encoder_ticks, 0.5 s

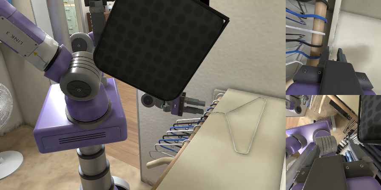R joints 11 -49 15 122 -9 105 -3, 94 -230 1335, 0 0 -100, 0 -100 0, 94. L joints -19 77 -7 122 -10 -97 75, 478 -67 970, 87 -49 -7, 6 -3 100, 28. Torso joints 328. Camera 85 -827 1458, 17 88 -45, 98 -21 -4
2171,1493,2215,3441,1941,3241,2009,94,1833,2926,1970,3441,1930,945,2907,28,328

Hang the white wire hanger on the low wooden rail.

2171,1493,2215,3441,1941,3241,2009,94,1839,2953,1967,3410,1914,904,2905,0,329
